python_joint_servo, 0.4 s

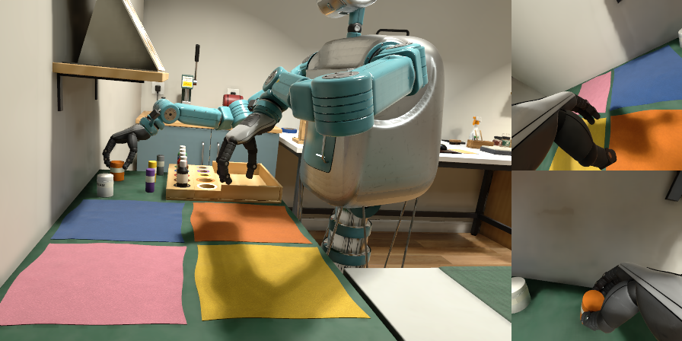R joints 54 24 -40 68 34 -50 57, 689 -186 852, 17 47 -87, 94 -34 0, 34, tips 15 22 124, 21 71 125, 4 71 125. L joints 79 45 -85 139 43 -115 119, 402 203 930, 0 0 -100, -82 -57 0, 60, tips 15 -10 124, 21 -85 125, 4 -84 125. Torso joints 287. Base. Camera 570 1006 1131, -24 -94 -22, -97 23 9
right.servo_j([0.945, 0.425, -0.705, 1.194, 0.597, -0.880, 0.988])
right.gripper.move(0.034)
right.move_thumb(0.015, 0.022, 0.124)
right.move_index(0.021, 0.071, 0.125)
right.move_middle(0.004, 0.071, 0.125)
left.servo_j([1.378, 0.789, -1.482, 2.424, 0.744, -2.012, 2.073])
left.gripper.move(0.060)
left.move_thumb(0.015, -0.010, 0.124)
left.move_index(0.021, -0.085, 0.125)
left.move_middle(0.004, -0.084, 0.125)
torso.move(0.287)
base.move(0.000, 0.000, 0.000)

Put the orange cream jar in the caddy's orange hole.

right.servo_j([0.882, 0.456, -0.725, 1.459, 0.491, -1.027, 1.167])
right.gripper.move(0.019)
right.move_thumb(0.016, 0.035, 0.121)
right.move_index(0.021, 0.062, 0.123)
right.move_middle(0.004, 0.065, 0.123)
